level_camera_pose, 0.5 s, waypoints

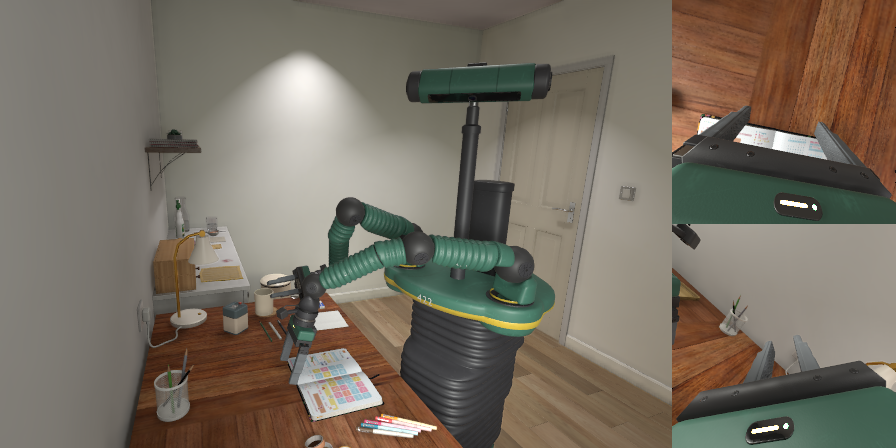R -205 495 1190, -85 1 -52, -30 -82 49, 34. L -126 659 987, -28 96 -10, -34 0 94, 110. Base. Camera 724, 0 22 98, 100 -2 0
R449624547415501448470418549034 L469665497472596490466500594110 B500500500

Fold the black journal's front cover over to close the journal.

L469675497 B500499500
